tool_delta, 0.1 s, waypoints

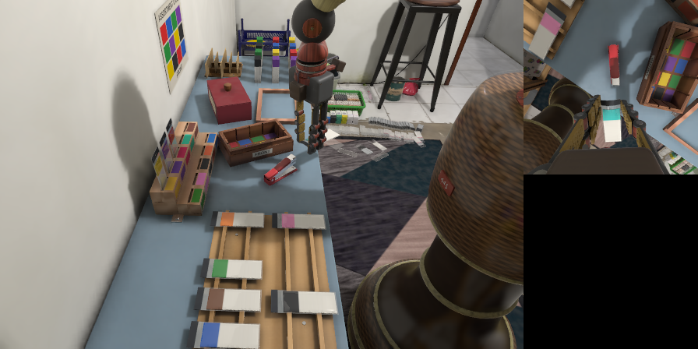R 116 468 675, 7 100 3, -61 2 79, 40. Camera 553, 0 65 76, 100 0 0

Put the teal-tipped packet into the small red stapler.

R492515548499499495499
